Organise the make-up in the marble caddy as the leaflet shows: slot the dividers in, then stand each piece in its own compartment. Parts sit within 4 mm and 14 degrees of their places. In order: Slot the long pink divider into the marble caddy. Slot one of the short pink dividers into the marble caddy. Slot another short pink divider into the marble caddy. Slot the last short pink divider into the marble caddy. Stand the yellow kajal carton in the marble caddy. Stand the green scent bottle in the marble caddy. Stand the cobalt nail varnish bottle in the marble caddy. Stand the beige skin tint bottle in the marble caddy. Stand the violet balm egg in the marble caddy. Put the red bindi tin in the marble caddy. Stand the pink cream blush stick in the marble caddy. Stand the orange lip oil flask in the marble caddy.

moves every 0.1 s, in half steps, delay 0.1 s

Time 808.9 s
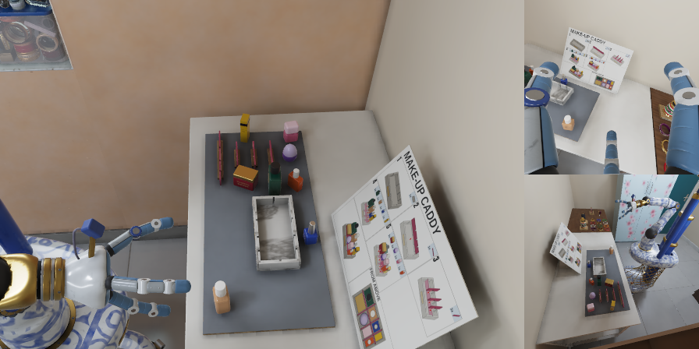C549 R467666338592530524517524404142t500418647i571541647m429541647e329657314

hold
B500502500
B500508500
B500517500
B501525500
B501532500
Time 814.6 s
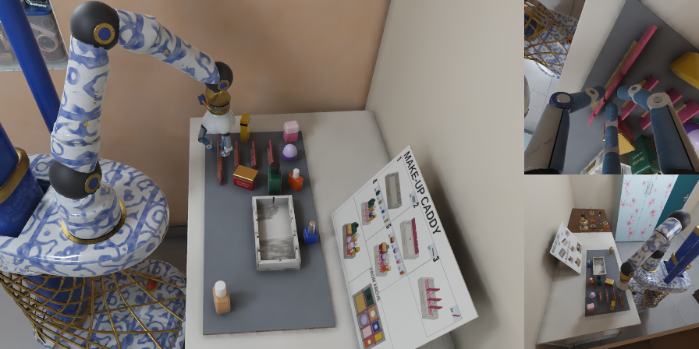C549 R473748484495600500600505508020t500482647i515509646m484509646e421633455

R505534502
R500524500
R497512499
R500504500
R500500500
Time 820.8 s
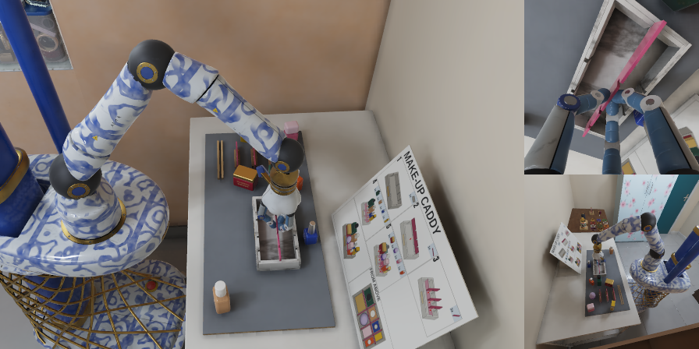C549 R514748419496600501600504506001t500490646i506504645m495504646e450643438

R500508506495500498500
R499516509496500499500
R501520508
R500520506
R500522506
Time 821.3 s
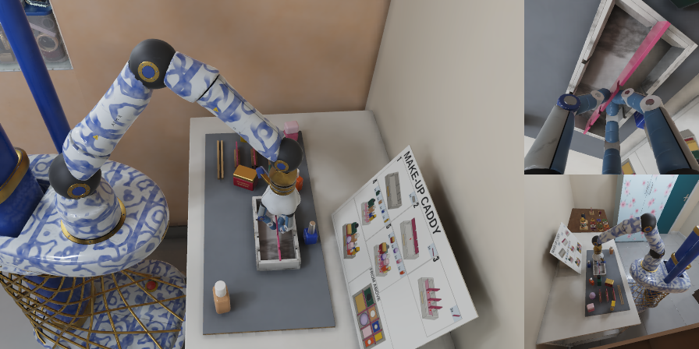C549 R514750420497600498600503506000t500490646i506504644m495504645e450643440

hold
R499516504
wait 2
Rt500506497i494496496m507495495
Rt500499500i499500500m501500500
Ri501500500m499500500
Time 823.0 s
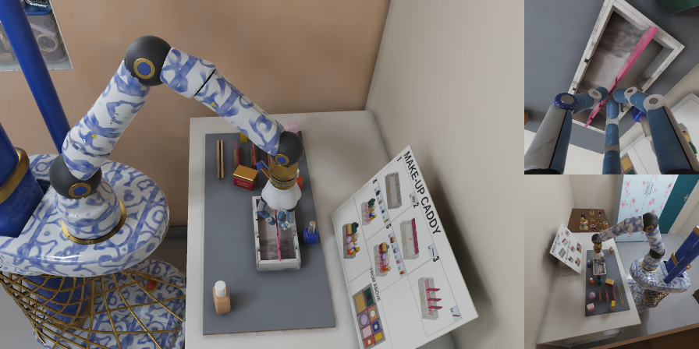C549 R514745420497600498600503506010t500486647i510507645m490507646e448642440

hold
R499500503t500503500i499499501m501498501
R497498522t500505500i496498500m504498500
R496496544501500497500t500505500i496497500m505498500
R494494568t500505500i495497500m505497500
R492492577502500495500t500505500i495497500m505497500
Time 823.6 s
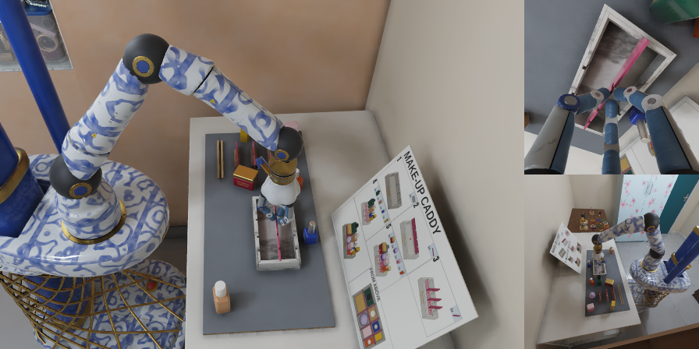C549 R513745425497600498600503506006t500490647i510506647m490506647e447641442

R494492570t500505500i495497500m505497500
R494496551503500497500t500504498i495497497m505497497
R496506527t500509495i489493493m512493493
R497514510t500514492i483490488m518490488
R499518503t500515492i482489488m519489487
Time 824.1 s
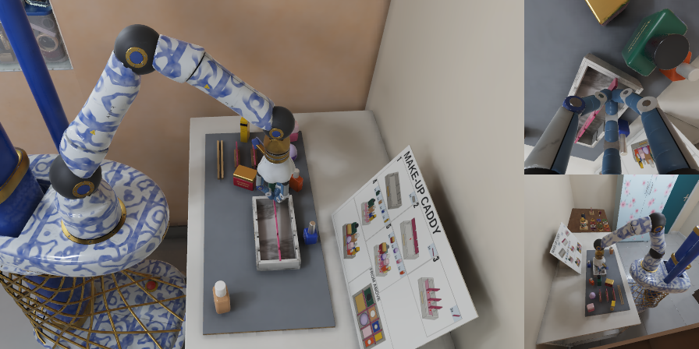C549 R512744439500600500600500506000t500493647i506504647m493504647e442639446

R501524502
R501530502
R501536502
R501536502
hold
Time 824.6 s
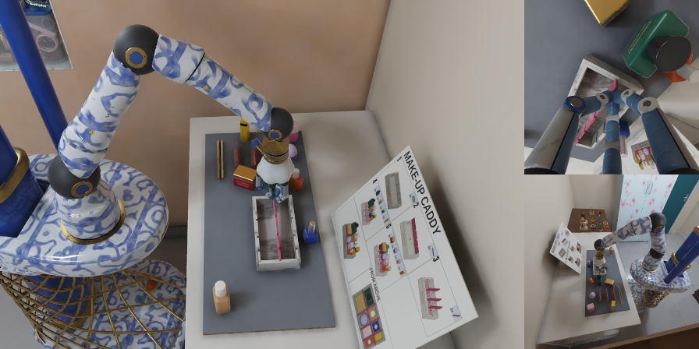C549 R512745439501600500600499506000t500496645i505506647m494506647e443640446

hold
hold
hold
hold
R499502498
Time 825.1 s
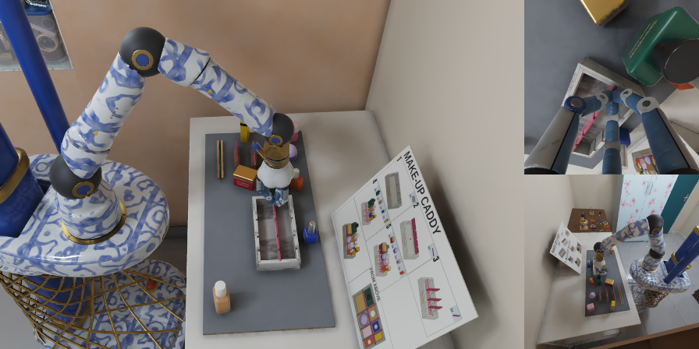C549 R512749440500600500600500506000t500495646i505505647m494505647e445641447

hold
R499486498
R497468499
R497458499
R500462500
R503476501499500503500
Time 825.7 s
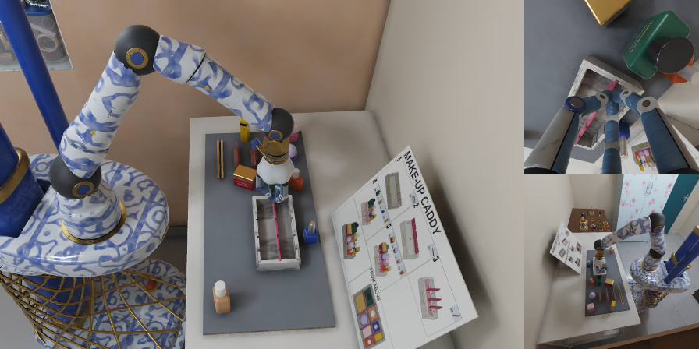C549 R512744439500600500600500506000t500495646i505505647m494504647e442639446

hold
R500500500
hold
R500496500t500510495i486490491m515491491
R499480503501500497500t500504496i492494493m509494493
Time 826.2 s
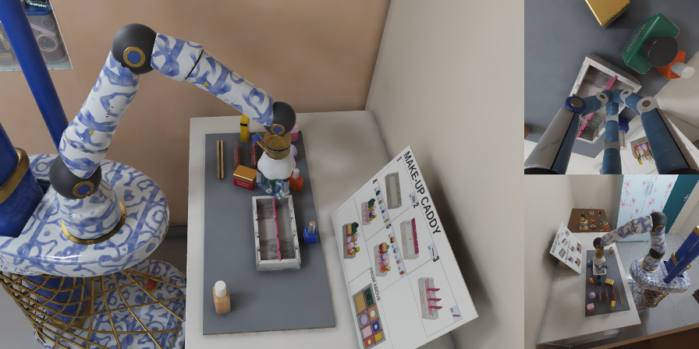C549 R512741439499600500600501506000t500495646i505505647m494504647e441639445

R496458508502500493500t500494499i503501498m498501498
R490440527503500484500t500488500i510506500m490505500
R483436550506500475500t500488501i510506501m490506501
R473456583512500462500t500492501m492505501
R467484608517498458500
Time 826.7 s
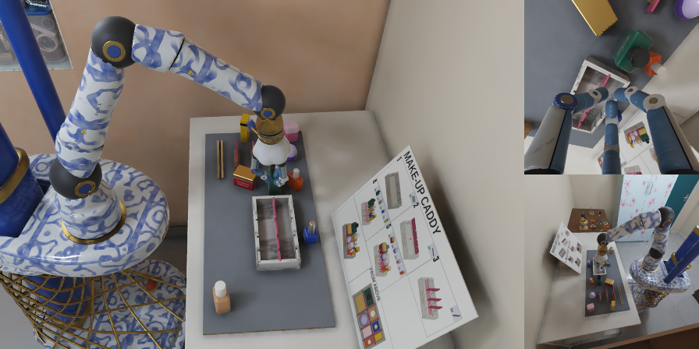C549 R510730445510599502599490506014t500484646i513508646m487507647e431632443

R464510624515498476500
R467526625509498501500t500501500i500499500m500499500e495508540
R473540624499498528500e534532579
R477546618489498542500
R482556595485500541500
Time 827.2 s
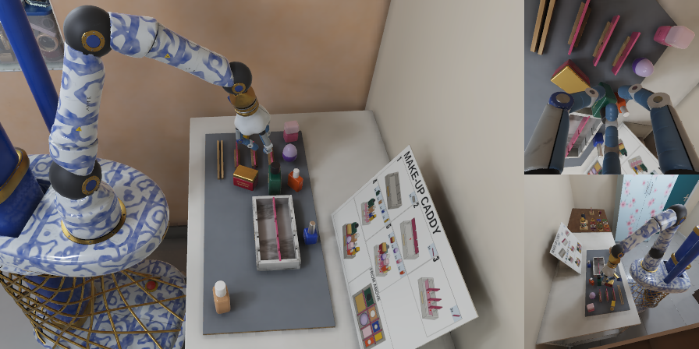C549 R502733475521597510598479506021t500482647i516509647m484509647e422631448

R484562571488500532500
R490556539492500520500
R496544518497498510500
R498524507
R500508500
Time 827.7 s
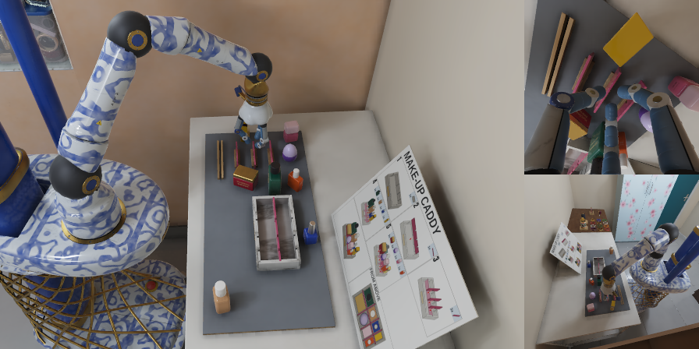C549 R498746491496600500600504507020t500482647i516509647m484509647e434644465

hold
hold
R503514501500502500500
R505530502
R503532501
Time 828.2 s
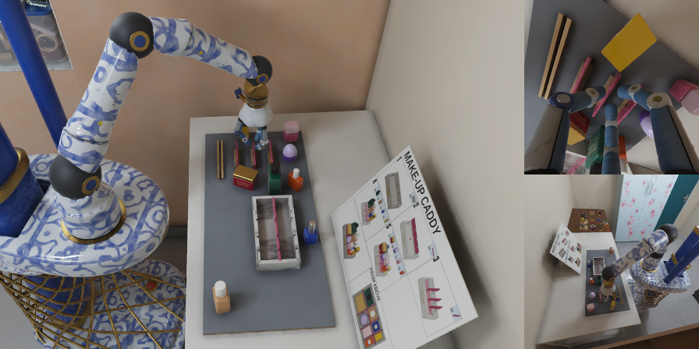C549 R498748491496600500600504507020t500482647i516509647m484509647e435645466

R500524500
R497512499500500500500
hold
R500500500
hold
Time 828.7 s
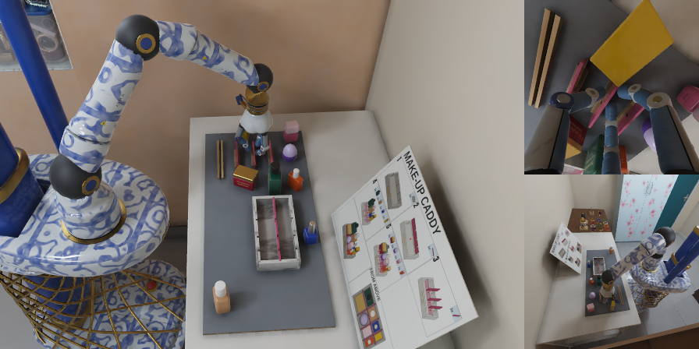C549 R498754491496600500600504506020t500482647i516509647m484509647e437647467

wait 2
Rt500505500i495497500m505498500
hold
Rt500505500i495497500m505497500
Rt500505500i494497500m505497500
Rt500505500i494497500m505497500
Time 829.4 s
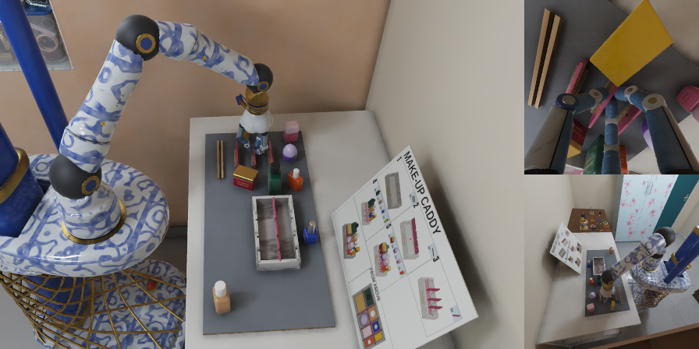C549 R498754491496600500600504506010t500487647i511506647m489507647e437647467

Rt500500499i498499499m505497499
Rt500499499m506496499
Rt500507497i492495496m507495496
Rt500513495i486491492m512493492
Rt500516493i482489489m516490488
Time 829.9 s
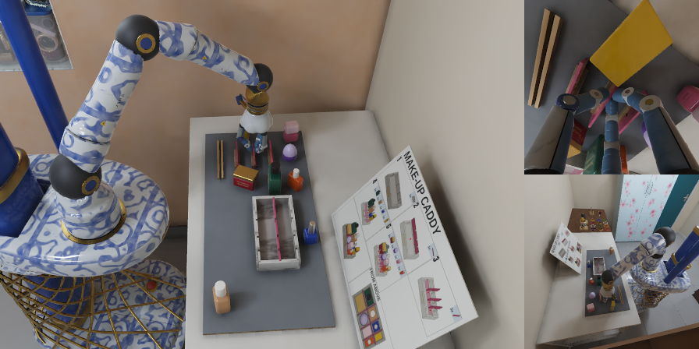C549 R498754491496600500600504506003t500488647i507505647m494504647e437647467

R500498500t500515492m516490488
R500494500
R500482500
R500468500m514490489
R499446498500494500500
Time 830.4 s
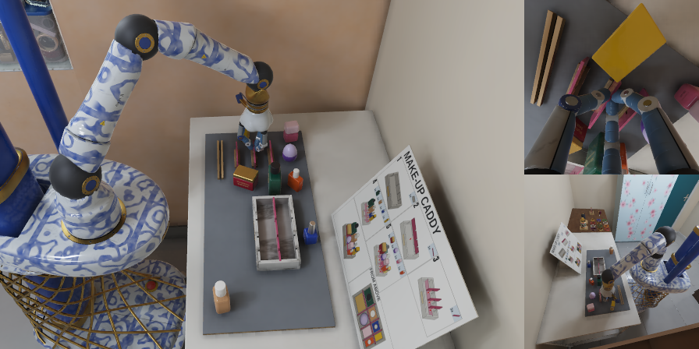C549 R498751491496600500600504506000t500490647i505504646m495504646e437646467

R499426492500486500500m514490489
R502406474500472500500
R506398449500458500500
R510412418500446500500
R514436392498440501500e486468441
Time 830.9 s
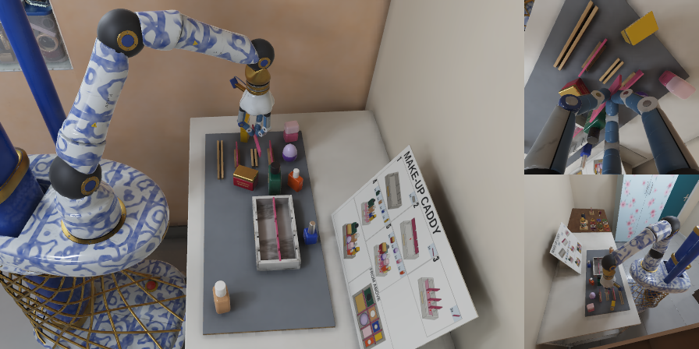C549 R499730484497600500595503530000t500490647i505504646m494504646e432638458

R514464375498434501500e491474444
R514484368498428501500e496480444
R515500366498426501500e501486449
R515510366498428501500
R514520368497428499500
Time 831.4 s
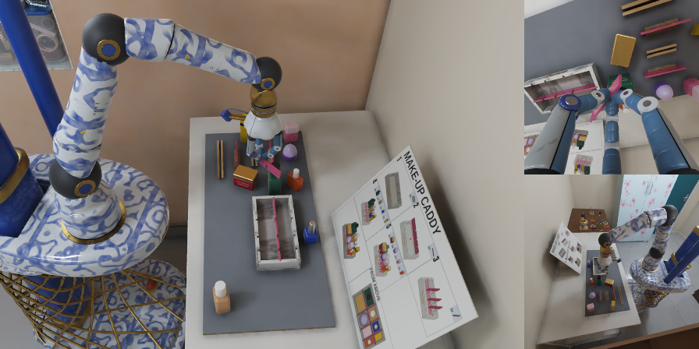C549 R503724452498600499561502580000t500490647i505504646m494504646e430632443

R515526370497430499500
R512536375496436499500
R512544386496444501500
R509552410498456501500
R508556436497466499500
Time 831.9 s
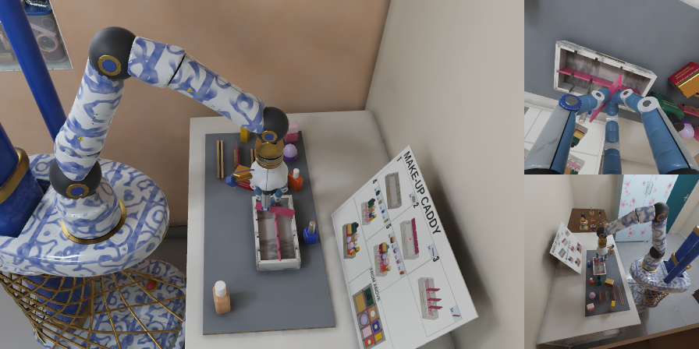C549 R507733420499600497509503600000t500490647i505504646m494504646e435632432

R503550465497478499500
R501538485497486499500
R501520496
hold
R498500501
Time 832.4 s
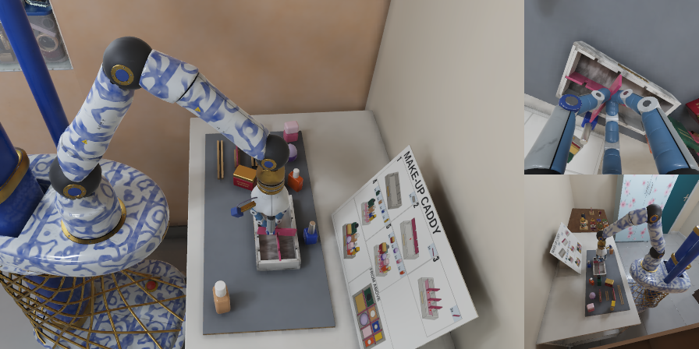C549 R508743414500600497494503600000t500490647i505504646m494504646e441635429

hold
hold
hold
R498498501500496487500
R494498500500494477500
R496498499501496489500
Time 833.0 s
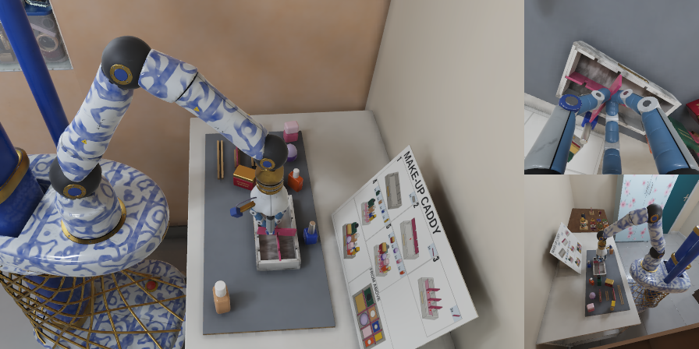C549 R508743414503600496493504600000t500490647i505504646m494504646e440634429

R502500499499498511500
R506506500499500515500e525516512
R503510501
R501510502499500498500
R504510501500500494500
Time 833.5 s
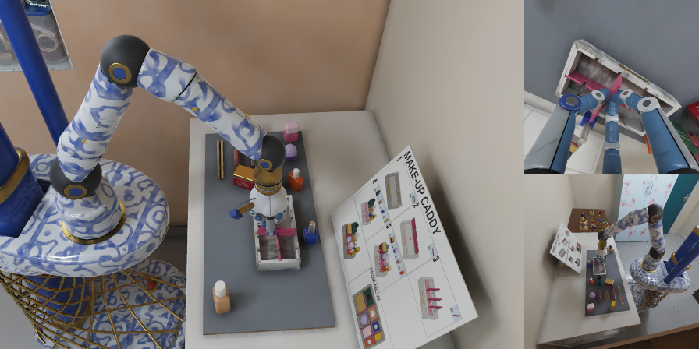C549 R508744414503600496491504600000t500490647i505504646m494504646e440635430

R500508500501500491500
R497508499501500489500
R497510499501500489500
R496512499501500491500
R497508499500500494500
